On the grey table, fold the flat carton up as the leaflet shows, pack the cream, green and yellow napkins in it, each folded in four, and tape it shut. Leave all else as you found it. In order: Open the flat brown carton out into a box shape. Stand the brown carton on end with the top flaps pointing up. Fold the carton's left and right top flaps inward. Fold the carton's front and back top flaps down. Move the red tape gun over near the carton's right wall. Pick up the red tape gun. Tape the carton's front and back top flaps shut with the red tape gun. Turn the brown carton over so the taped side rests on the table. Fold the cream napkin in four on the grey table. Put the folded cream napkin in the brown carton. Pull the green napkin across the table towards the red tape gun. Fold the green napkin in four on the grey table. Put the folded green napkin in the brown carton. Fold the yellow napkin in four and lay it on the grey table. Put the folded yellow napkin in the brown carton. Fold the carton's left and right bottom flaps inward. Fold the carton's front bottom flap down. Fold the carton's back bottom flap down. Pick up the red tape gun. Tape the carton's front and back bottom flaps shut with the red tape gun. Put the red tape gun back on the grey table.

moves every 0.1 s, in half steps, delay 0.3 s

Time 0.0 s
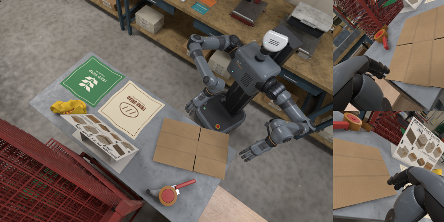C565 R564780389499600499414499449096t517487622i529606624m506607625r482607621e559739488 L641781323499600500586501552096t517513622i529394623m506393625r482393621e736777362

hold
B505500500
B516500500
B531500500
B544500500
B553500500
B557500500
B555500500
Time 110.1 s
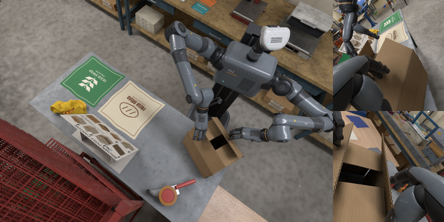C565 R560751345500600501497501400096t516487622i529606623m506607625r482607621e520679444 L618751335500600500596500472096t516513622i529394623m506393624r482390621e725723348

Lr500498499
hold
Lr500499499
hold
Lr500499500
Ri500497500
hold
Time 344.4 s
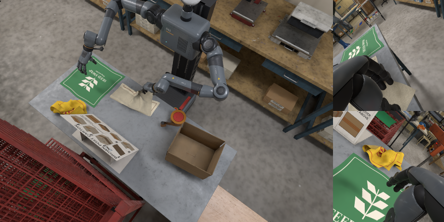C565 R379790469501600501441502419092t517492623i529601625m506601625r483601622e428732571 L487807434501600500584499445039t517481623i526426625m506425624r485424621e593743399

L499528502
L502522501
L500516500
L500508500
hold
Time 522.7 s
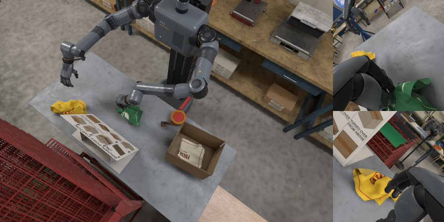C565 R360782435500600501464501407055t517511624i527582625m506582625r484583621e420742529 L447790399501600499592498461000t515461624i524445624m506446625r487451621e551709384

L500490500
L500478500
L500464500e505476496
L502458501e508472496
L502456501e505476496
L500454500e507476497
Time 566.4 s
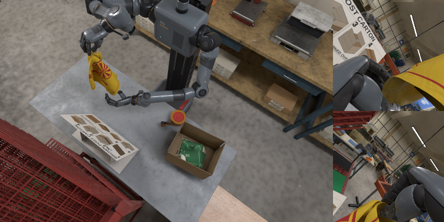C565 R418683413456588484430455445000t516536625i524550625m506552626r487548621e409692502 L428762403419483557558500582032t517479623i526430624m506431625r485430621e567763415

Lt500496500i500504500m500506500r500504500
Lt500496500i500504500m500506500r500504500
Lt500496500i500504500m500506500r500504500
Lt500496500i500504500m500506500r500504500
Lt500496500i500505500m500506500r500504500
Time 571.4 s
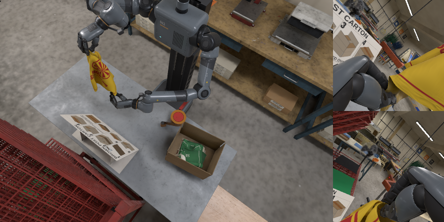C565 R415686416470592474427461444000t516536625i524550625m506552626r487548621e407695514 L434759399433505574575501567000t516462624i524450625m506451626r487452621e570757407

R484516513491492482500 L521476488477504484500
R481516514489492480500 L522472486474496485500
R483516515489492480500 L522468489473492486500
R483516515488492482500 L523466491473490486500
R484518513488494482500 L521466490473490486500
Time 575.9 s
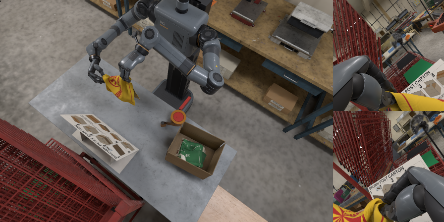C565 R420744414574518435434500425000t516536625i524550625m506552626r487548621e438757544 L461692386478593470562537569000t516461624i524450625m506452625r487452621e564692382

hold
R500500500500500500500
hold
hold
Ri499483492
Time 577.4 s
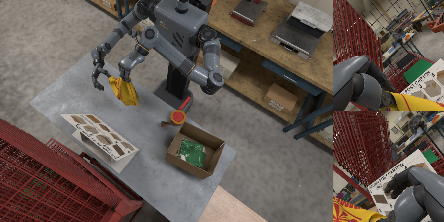C565 R424749412573515433433500426058t517509624i527584625m506583625r484583621e442760543 L461692386478593470562537569000t516461624i524450625m506452625r487452621e564692382

hold
hold
R498504506498502499500
R494508513498504499500
R489512519497508498500
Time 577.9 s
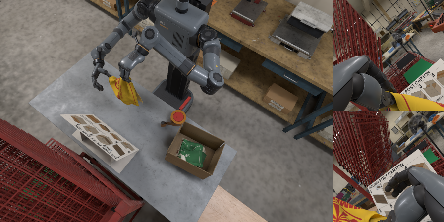C565 R424749412573515433433500426060t517508624i527584625m506585624r484585621e442760543 L461692386478593470562537569000t516461624i524450625m506452625r487452621e564692382

R487514523495510497500
R485518529495512497500
R483522532495514497500
R482524534495514494500
R481524535495514494500
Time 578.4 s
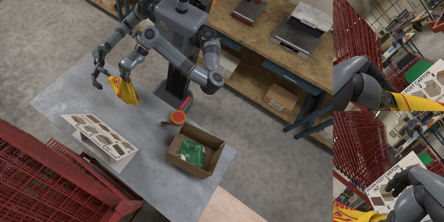C565 R421751416569511429428499430060t517508624i527585625m506585624r484585621e447761548 L461692386478593470562537569000t516461624i524450625m506452625r487452621e564692382

R479522534493514495500
R483522532495514497500
R485520526495512497500
R487516523495510497500
R489512519497508498500
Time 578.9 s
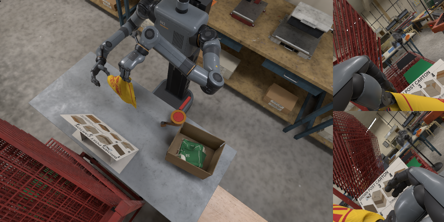C565 R415758425559504420420499441060t517508624i527585625m506585624r484585621e457763554 L461692386478593470562537569000t516461624i524450625m506452625r487452621e564692382

R493510514499506497500
hold
R499502502
hold
hold
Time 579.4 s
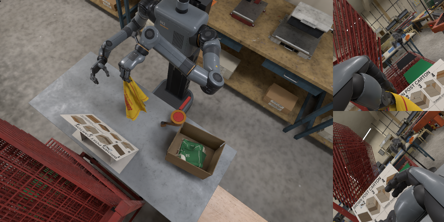C565 R412761430553501415415500447060t517508624i527585625m506585624r484585621e462764555 L461692386478593470562537569000t516461624i524450625m506452625r487452621e564692382

hold
hold
hold
hold
hold
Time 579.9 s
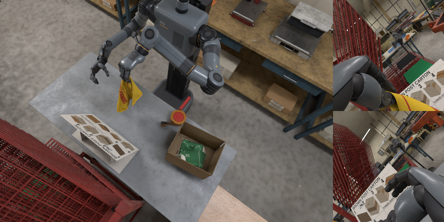C565 R412761430553501415415500447060t517508624i527585625m506585624r484585621e462764555 L461692386478593470562537569000t516461624i524450625m506452625r487452621e564692382

hold
hold
hold
hold
hold
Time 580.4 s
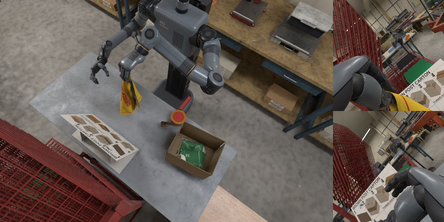C565 R412761430553501415415500447060t517508624i527585625m506585624r484585621e462764555 L461692386478593470562537569000t516461624i524450625m506452625r487452621e564692382

hold
hold
hold
hold
hold
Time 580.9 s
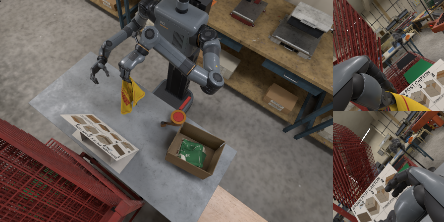C565 R412761430553501415415500447060t517508624i527585625m506585624r484585621e462764555 L461692386478593470562537569000t516461624i524450625m506452625r487452621e564692382

hold
hold
hold
hold
hold
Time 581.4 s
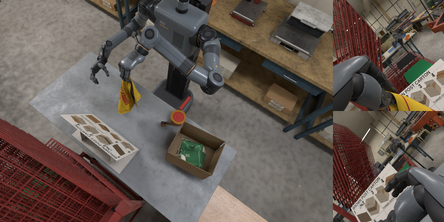C565 R412761430553501415415500447060t517508624i527585625m506585624r484585621e462764555 L461692386478593470562537569000t516461624i524450625m506452625r487452621e564692382

hold
hold
hold
hold
hold
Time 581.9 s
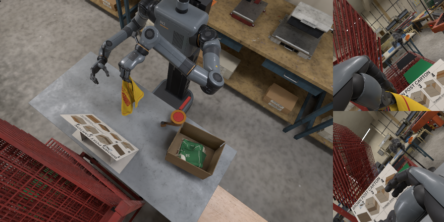C565 R412761430553501415415500447060t517508624i527585625m506585624r484585621e462764555 L461692386478593470562537569000t516461624i524450625m506452625r487452621e564692382

hold
hold
hold
hold
hold
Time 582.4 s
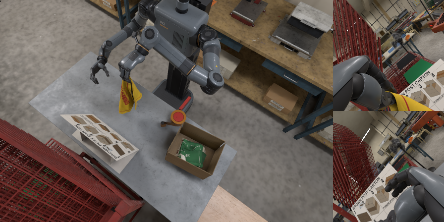C565 R412761430553501415415500447060t517508624i527585625m506585624r484585621e462764555 L461692386478593470562537569000t516461624i524450625m506452625r487452621e564692382

hold
hold
hold
hold
hold
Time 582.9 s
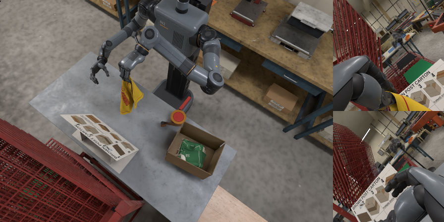C565 R412761430553501415415500447060t517508624i527585625m506585624r484585621e462764555 L461692386478593470562537569000t516461624i524450625m506452625r487452621e564692382

hold
hold
hold
hold
hold
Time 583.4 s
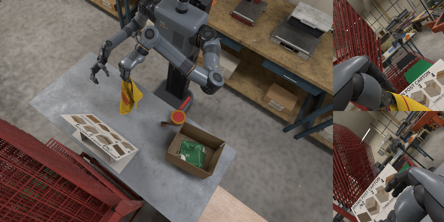C565 R412761430553501415415500447060t517508624i527585625m506585624r484585621e462764555 L461692386478593470562537569000t516461624i524450625m506452625r487452621e564692382

hold
R499502504502498504500t500504500i499495500m500495500r500496500 L497502501501494503500
R497504508506496509500 L494504501504486505500
R496506509508494513500t500504500i499495500m500495500r500495500 L492506502508480506500
R495508511509492516500t500504500i500497500m500496500r500495500 L489508502512478508500
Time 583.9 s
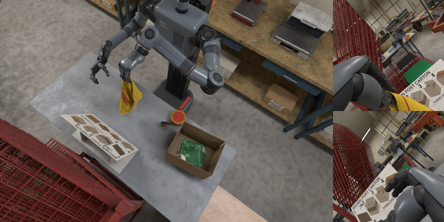C565 R412761430553502415415499447059t517509624i527584625m506584625r484584621e462764556 L461692386478593470560537570000t516461624i524450625m506452625r487452621e563692382

R498508511510492517500i500498500 L487508501510476510500
R498506511510492517500t500500499m500499500 L490508500510476510500
R499506509511490515500t500507499i500495500m500498500 L492508502510476510500
R499508509512490518500t500502500i500499500m500499500 L490508500512476508500e479486505
R499508509512492518500t500506500i500497500m500498500 L489508502512474508500e481474506
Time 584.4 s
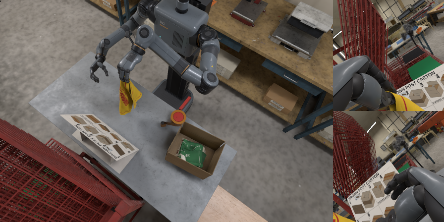C565 R411764433557517420420493441048t517514624i526578625m506578625r485578621e458762558 L458694386476594474542534584000t516461624i524450625m506452625r487452621e556693382

R500508510510492517500t500499500i500502500m500501500 L489508502510474510500e485468507
R502506508510492517500 L491508503510476510500e485474507
R503506507512492518500 L492508502510476510500e484474509
R504506505511492515500 L490508500512476508500e484474509
R504506505511492515500 L490508500512476508500e486470510
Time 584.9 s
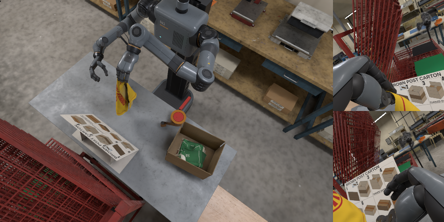C565 R411767436559534427426487434043t517517623i526577625m506577625r485578621e453758560 L455696387474594478518527594000t516461624i524450625m506452625r487452621e551688384

R504506505510490517500 L490508500510476510500e486472510
R504506505510490517500 L490508500510476510500e485474511
R504506505510492517500 L491508503512476508500e485474511
R505506503512492518500 L491508503512476508500e484474513
R507506505512492518500 L490508500510474510500e484474513
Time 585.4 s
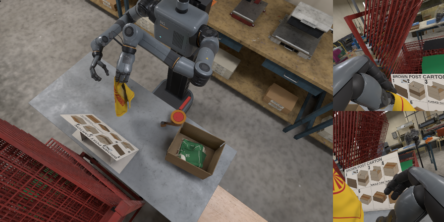C565 R412769438559550437435483426045t517516623i526577625m506578625r485578621e449754561 L452699387470593481494518598000t516461624i524450625m506453625r487452621e547680387

R507506505511492515500 L490508500510474510500e485474514
R505506503511492515500 L490506500512476511500e485476514
R505506503510490517500 L491508503513476509500e485478514
R507504505510490517500 L492508502513476506500e484476516
R508506503510492517500 L490508500514476505500e482474519
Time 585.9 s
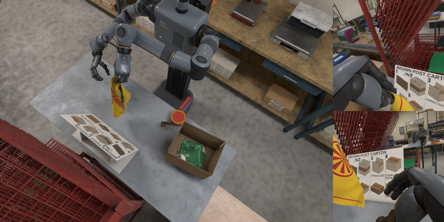C565 R413771439554566447443482420045t517516623i526577625m506578625r485578621e445750563 L449701387466592483470506595000t516461624i524450625m506453625r487452621e543674390

R509506501512492518500 L490508500515476503500e481476521
R509504501512492518500 L490506500516476501500e481476521
R510504500511492515500 L490506500515478503500e481478521
R513506499511492515500 L489508502515478503500e482478522
R513506499510492517500 L490508500515476503500e480480522
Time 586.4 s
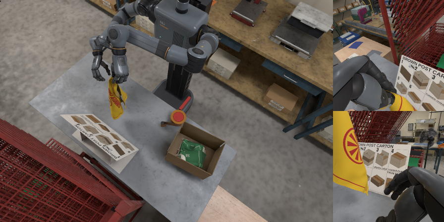C565 R414773440546579459453482414045t517516623i526577625m506578625r485578621e441746563 L446704388465593488449492586000t517461624i524450625m506453625r487452621e538667395

R514504497510490517500 L490506500517476504500e481482521
R515504496510490517500 L490508500517476504500e481484521
R517506497511492515500 L490508500515476503500e481484524
R518504495511492515500 L490508500515476503500e480486522
R519504494510492517500 L489508502515476503500e480488522
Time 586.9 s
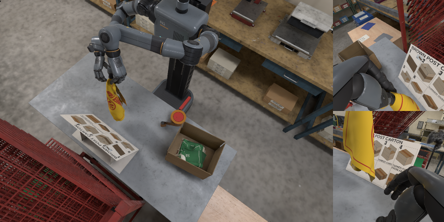C565 R418775440536589471463484408045t517516623i526577625m506578625r485578621e437744562 L443706388464593494432478570000t517461624i524449625m506454625r487452621e533662401

R519506494510492517500 L490508500515478503500e480490522
R519506494510492517500 L491506499515478503500e482492522
R522504493510492517500 L492508502516476501500e481498521
R523504491511492515500 L490508500515476503500e478496521
R523504491511490515500 L490508500515476503500e481498521
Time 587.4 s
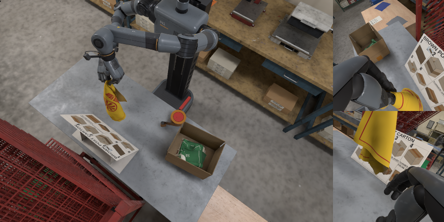C565 R422777439523596482472489405045t517516623i526577625m506578625r485578621e433742559 L440708388462593499420468550000t517461624i524449625m506454625r487452621e528659407

R523504491510490517500 L490506500517476504500e481500521
R523506491510492517500 L490508500517476504500e480504518
R524504490510492517500 L492508502515478503500e479512510
R521502490510492514500 L492506502513482502500e484514506
R516502494508494510500 L496506499511484502500
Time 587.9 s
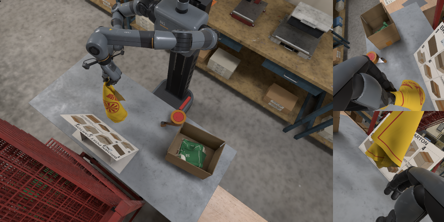C565 R427778437509599493481495402045t517516623i526577625m506578625r485578621e430742554 L437710389459591504412459525000t517460624i524449625m506454625r487452621e522659413

R511502495504496508500 L496504499506488502500m500506496
R508502496502498504500 L497502501504492501500e490502510
hold
hold
hold
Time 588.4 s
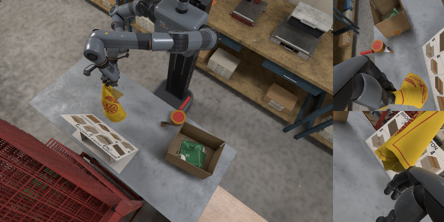C565 R431779435500600500486500401045t517516623i526577625m506578625r485578621e428743549 L436712389457590506411456510000t517460624i524449625m506454624r487452621e519662414

R502500501
hold
hold
hold
L502500501
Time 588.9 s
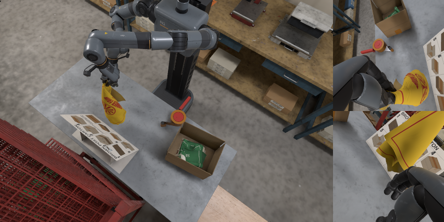C565 R431779436500600500486500401045t517516623i526577625m506578625r485578621e428743549 L436712389457590506411456510000t517460624i524449625m506454624r487452621e519661414

hold
hold
R500500500
hold
hold
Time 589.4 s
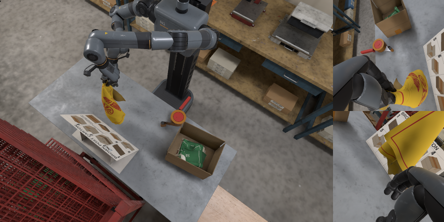C565 R431779436500600500486500401045t517516623i526577625m506578625r485578621e428743549 L436712389457590506411456510000t517460624i524449625m506454624r487452621e519661414

hold
hold
hold
hold
hold
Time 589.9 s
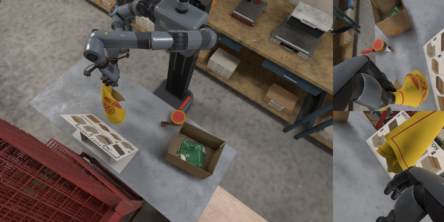C565 R431779436500600500486500401045t517516623i526577625m506578625r485578621e428743549 L436712389457590506411456510000t517460624i524449625m506454624r487452621e519661414

hold
hold
hold
hold
hold
